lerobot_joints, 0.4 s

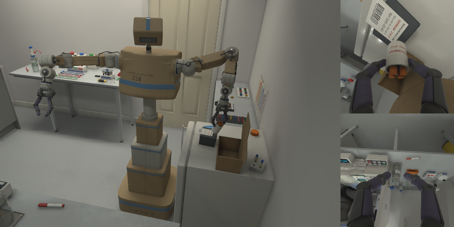R joints 94 59 -75 74 -79 -11 12, 533 -486 298, 50 0 -87, 0 100 -1, 29, tips 0 -23 146, 0 23 146. L joints 45 118 -73 127 -46 3 47, 183 525 170, 20 -7 -98, -55 82 -17, 44, tips 0 30 146, 0 -30 146. Torso joints 621. Base. Camera 1540 443 991, -86 -16 -49, -20 98 4
{"right_j1.pos": 94.1, "right_j2.pos": 59.4, "right_j3.pos": -74.8, "right_j4.pos": 74.1, "right_j5.pos": -79.1, "right_j6.pos": -10.6, "right_j7.pos": 11.5, "right_grip.pos": 23, "right_thumb_x.pos": 0.0, "right_thumb_y.pos": -22.9, "right_thumb_z.pos": 145.8, "right_index_x.pos": 0.0, "right_index_y.pos": 22.6, "right_index_z.pos": 146.2, "left_j1.pos": 44.5, "left_j2.pos": 118.5, "left_j3.pos": -73.1, "left_j4.pos": 127.4, "left_j5.pos": -46.0, "left_j6.pos": 3.1, "left_j7.pos": 47.5, "left_grip.pos": 35, "left_thumb_x.pos": 0.0, "left_thumb_y.pos": 29.9, "left_thumb_z.pos": 145.6, "left_index_x.pos": 0.0, "left_index_y.pos": -30.5, "left_index_z.pos": 146.1, "t1.pos": 621.1, "forward.pos": 0.0, "left.pos": 0.0, "turn_left.pos": 0.0}

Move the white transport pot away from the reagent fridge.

{"right_j1.pos": 94.1, "right_j2.pos": 59.5, "right_j3.pos": -74.8, "right_j4.pos": 74.1, "right_j5.pos": -79.2, "right_j6.pos": -10.6, "right_j7.pos": 11.5, "right_grip.pos": 23, "right_thumb_x.pos": 0.0, "right_thumb_y.pos": -22.6, "right_thumb_z.pos": 145.7, "right_index_x.pos": 0.0, "right_index_y.pos": 23.5, "right_index_z.pos": 146.2, "left_j1.pos": 42.7, "left_j2.pos": 107.5, "left_j3.pos": -68.3, "left_j4.pos": 128.8, "left_j5.pos": -43.9, "left_j6.pos": -2.2, "left_j7.pos": 29.9, "left_grip.pos": 23, "left_thumb_x.pos": 0.0, "left_thumb_y.pos": 7.4, "left_thumb_z.pos": 138.6, "left_index_x.pos": 0.0, "left_index_y.pos": 1.3, "left_index_z.pos": 135.4, "t1.pos": 621.1, "forward.pos": 0.0, "left.pos": 0.1, "turn_left.pos": 0.0}
